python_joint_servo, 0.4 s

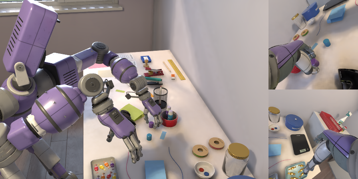R joints 138 15 -74 82 -114 96 -117, 604 14 313, 0 0 -100, 100 0 0, 96, tips 15 -12 123, 21 106 124, 4 106 125, -13 107 122. L joints -47 79 64 110 76 -37 9, 432 460 21, 0 0 -100, -100 8 0, 38, tips 15 -20 124, 24 -73 125, 6 -73 125, -10 -40 66. Torso joints 294. Camera 988 -462 913, -49 68 -54, 81 59 0
right.servo_j([2.411, 0.260, -1.286, 1.439, -1.991, 1.676, -2.043])
right.gripper.move(0.096)
right.move_thumb(0.015, -0.012, 0.123)
right.move_index(0.021, 0.106, 0.124)
right.move_middle(0.004, 0.106, 0.125)
right.move_ring(-0.013, 0.107, 0.122)
left.servo_j([-0.821, 1.371, 1.111, 1.921, 1.335, -0.642, 0.152])
left.gripper.move(0.038)
left.move_thumb(0.015, -0.020, 0.124)
left.move_index(0.024, -0.073, 0.125)
left.move_middle(0.006, -0.073, 0.125)
left.move_ring(-0.010, -0.040, 0.066)
torso.move(0.294)

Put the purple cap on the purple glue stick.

left.servo_j([-0.820, 1.370, 1.112, 1.922, 1.335, -0.643, 0.151])
left.gripper.move(0.025)
left.move_thumb(0.015, -0.026, 0.124)
left.move_index(0.024, -0.065, 0.125)
left.move_middle(0.006, -0.065, 0.125)
